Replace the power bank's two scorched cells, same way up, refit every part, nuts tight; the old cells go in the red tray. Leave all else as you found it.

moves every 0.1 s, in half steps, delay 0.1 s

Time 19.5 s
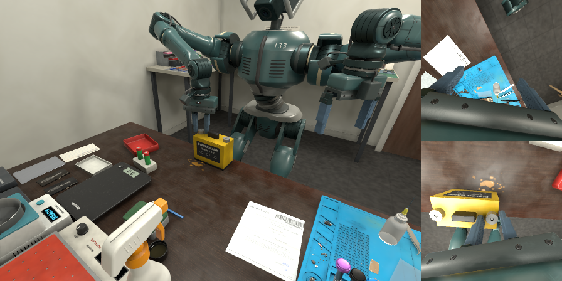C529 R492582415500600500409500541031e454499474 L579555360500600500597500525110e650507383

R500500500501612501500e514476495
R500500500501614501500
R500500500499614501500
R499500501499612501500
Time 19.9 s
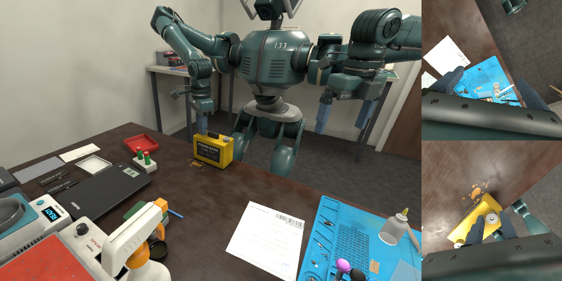C529 R492582415500600500470500595031e456495473 L579555360500600500597500525110e650507383

R499500501500610500500
R500500500500594500500e517478495
R500500500500572500500
R500500500500542500500
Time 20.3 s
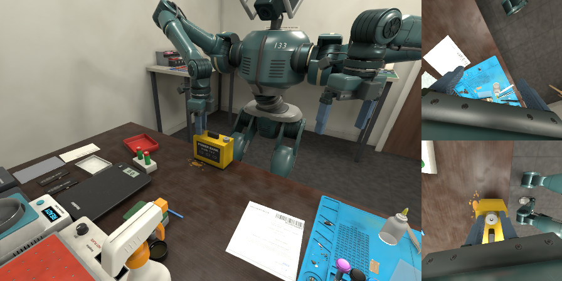C529 R492582415500600500543500591031e459490472 L579555360500600500597500525110e650507383

R500500500
hold
hold
R500500500500500500479
hold
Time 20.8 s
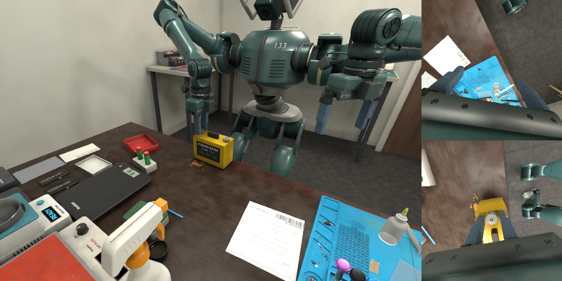C529 R492582415500600500553500585031e460489472 L579555360500600500597500525110e650507383

hold
hold
hold
hold
R500500500500484500500
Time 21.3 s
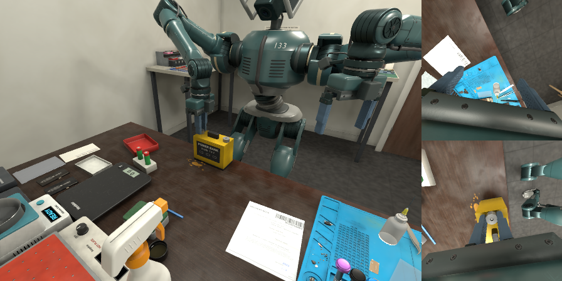C529 R492582415500600500553500585021e460489472 L579555360500600500597500525110e650507383

R500500500500456500500
R500500500500428500500
R501500501501406499500
R501500501501392499500
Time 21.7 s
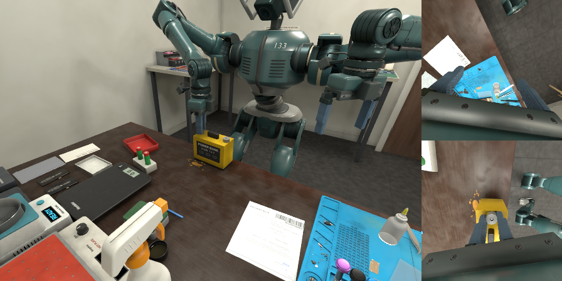C529 R492582415500600500526500597021e459491472 L579555360500600500597500525110e650507383

R501500501501388499500e487520504
R501500501501388499500
R501500501501388499500
R501500501501386499500
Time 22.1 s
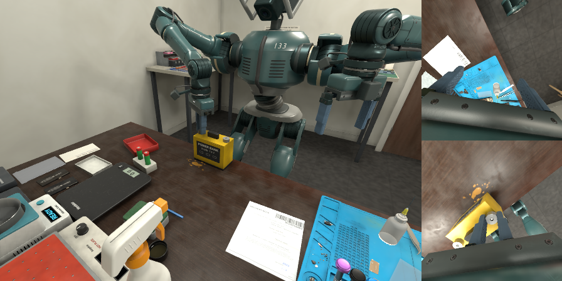C529 R492582415500600500447500585021e455496473 L579555360500600500597500525110e650507383

R501500501500386500500e491514503
R501500501500386500500
R500500500501388499500
R500500500501386499500
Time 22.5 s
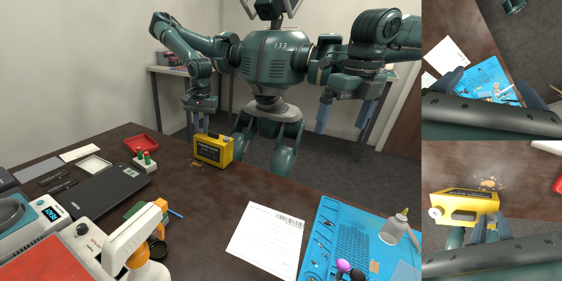C529 R492582415500600499401500517021e453499474 L579555360500600500597500525110e650507383

R500500500500386500500
R500500500500386500500e496510501
R500500500500386500500
R500500500500388500500
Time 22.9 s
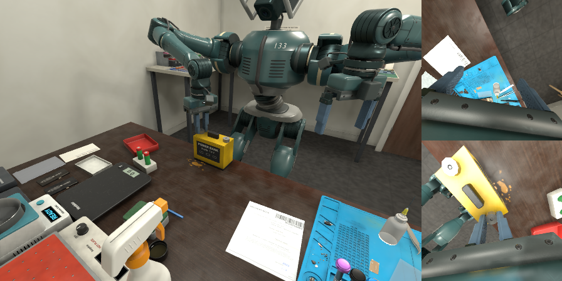C529 R492582415500600500422500437021e451503474 L579555360500600500597500525110e650507383

R500500500501386499500
R500500500501386499500
R500500500500386500500e497510500
R500500500500388500500
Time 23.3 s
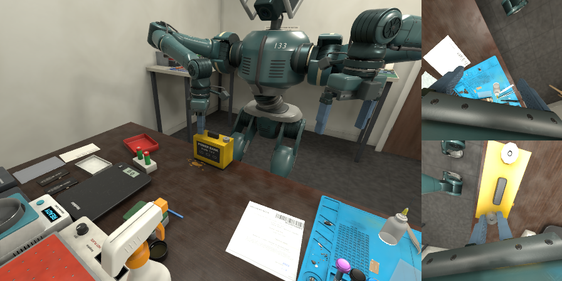C529 R492582415500600500495500400021e450507475 L579555360500600500597500525110e650507383

R500500500501388499500
R501500499501386499500
R501500499500386500500e500508497
R501500499500386500500
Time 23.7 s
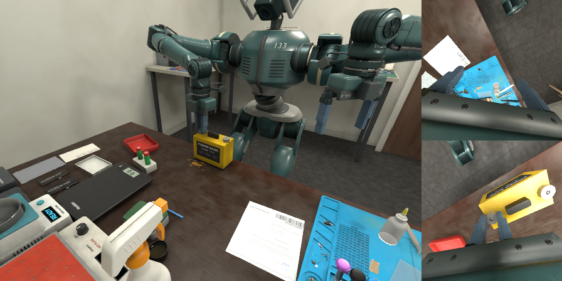C529 R492582415500600500571500430021e449510475 L579555360500600500597500525110e650507383

R501500499500386500500
R501500499500396500500e500508497
R501500499500414500500
R501500499500442500510
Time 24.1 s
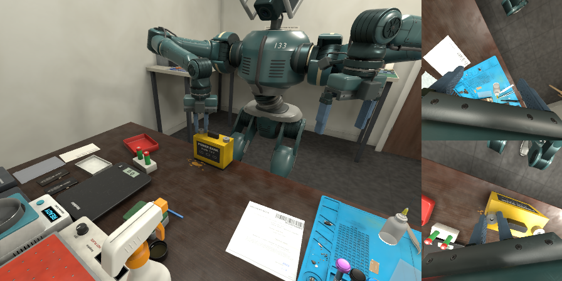C529 R492582415500600500600500504021e449511475 L579555360500600500597500525110e650507383

R501500499500472500500
hold
hold
R500500500500516500500
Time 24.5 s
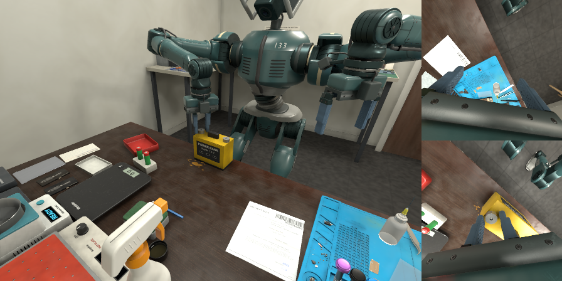C529 R492582415500600500595500530031e449512475 L579555360500600500597500525110e650507383

R500500500500542500500
R500500500500572500500e501488501
R500500500500596500500
R500500500500608500500
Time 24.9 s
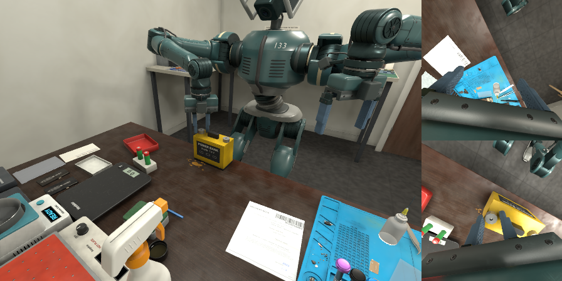C529 R492582415500600500600500501031e449511475 L579555360500600500597500525110e650507383

R500500500500612500500
R500500500500612500500e504486499
R500500500500614500500
R500500500500614500500
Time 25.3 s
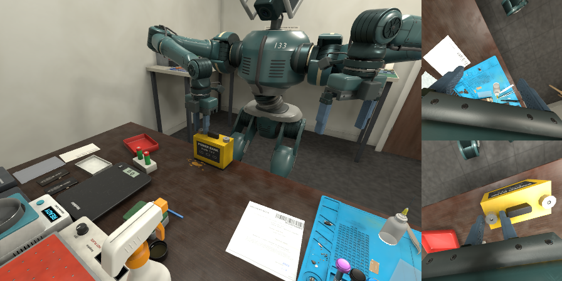C529 R492582415500600500569500428031e449509475 L579555360500600500597500525110e650507383

R500500500500612500500e504486499
R500500500499612501500
R500500500499614501500
R500500500500614500500
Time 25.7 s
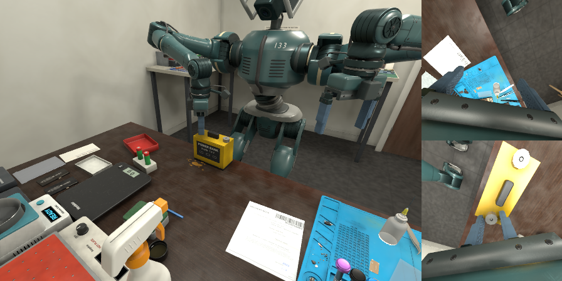C529 R492582415500600500492500400031e450506474 L579555360500600500597500525110e650506383

R500500500500614500500e506482500
R500500500500614500500
R500500500500612500500
R499500501500612500500
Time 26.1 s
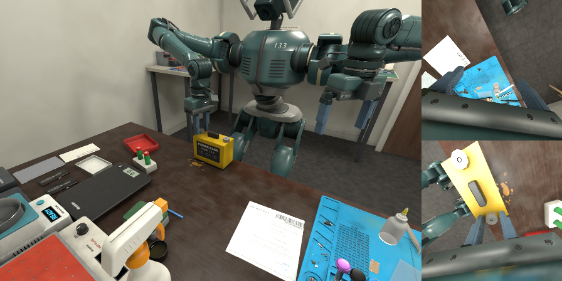C529 R492582415500600500420500440031e452503474 L579555360500600500597500525110e650507383

R499500501500614500500e509482497
R500498500500614500500
R500500500500612500500
R500500500500612500500e513478496
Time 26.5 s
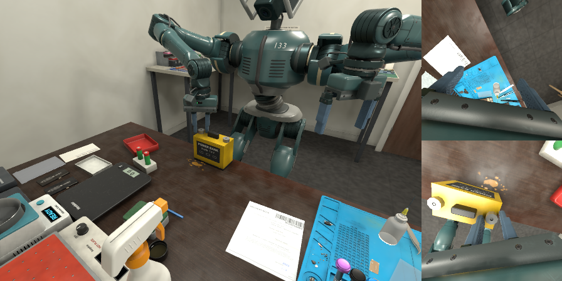C529 R492582415500600500402500520031e453500474 L579555360500600500597500525110e650507383

R500500500501612501500
R500500500500612503500
R500500500499614501500
R500500500500614500500
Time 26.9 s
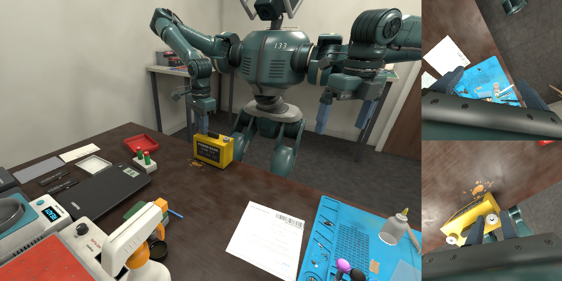C529 R492582415500600500450500586031e456495473 L579555360500600500597500525110e650507383

R500500500500614500500
R500498500500602500500e518474496
R501500501500584500500
R500500500500558500500
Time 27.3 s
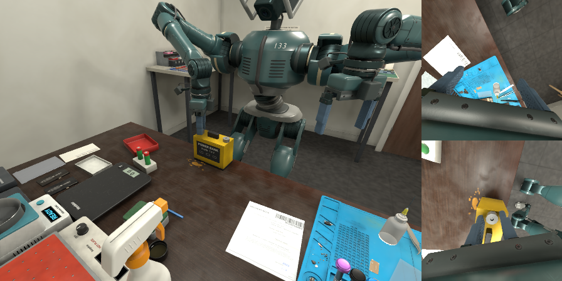C529 R492582415500600500529500596031e459491472 L579555360500600500597500525110e650507383

R500500500500526500500
R500500500500506500500
hold
hold
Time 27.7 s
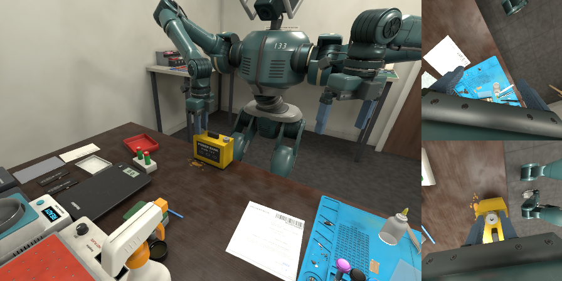C529 R492582415500600500553500585031e460489472 L579555360500600500597500525110e650507383

R500500500500500500479
hold
hold
hold
hold
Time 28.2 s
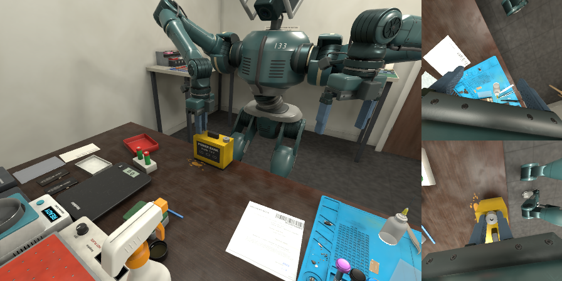C529 R492582415500600500553500585022e460489472 L579555360500600500597500525110e650507383

hold
R500500500500484500500
R500500500500458500500
R500500500500430500500
R500500500500408500500
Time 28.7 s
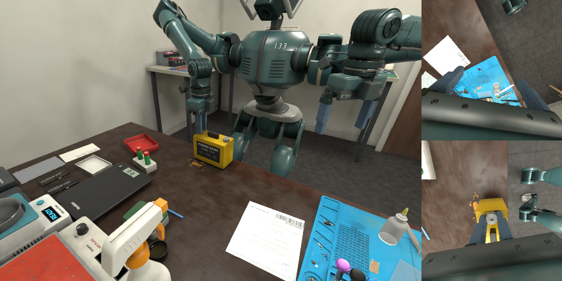C529 R492582415500600500540500592021e459490472 L579555360500600500597500525110e650507383

R500500500500396500500
R500500500500390500500
R500500500501388499500
R500500500501390499500e490516501
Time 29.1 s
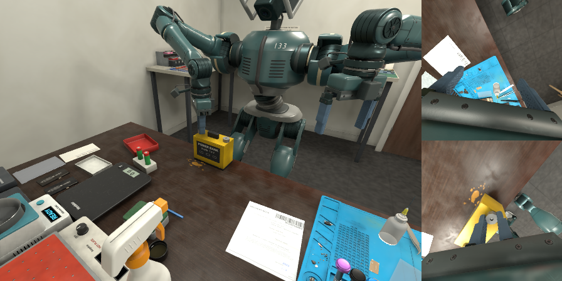C529 R492582415500600500467500594021e456495473 L579555360500600500597500525110e650507383

R500500500500390500500
R500500500500390500500
R500500500500388500500
R500500500500390500500
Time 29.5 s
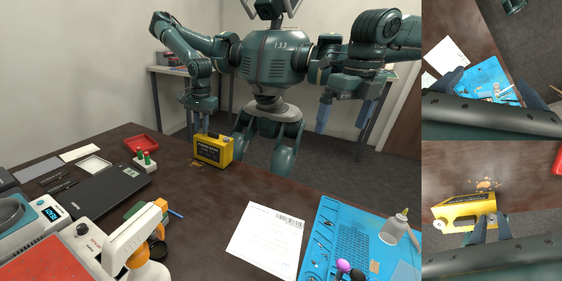C529 R492582415500600500408500540021e453499474 L579555360500600500597500525110e650507383

R500500500500388500500e494512503
R501500499501388499500
R501500499501390499500
R501500499500390500500
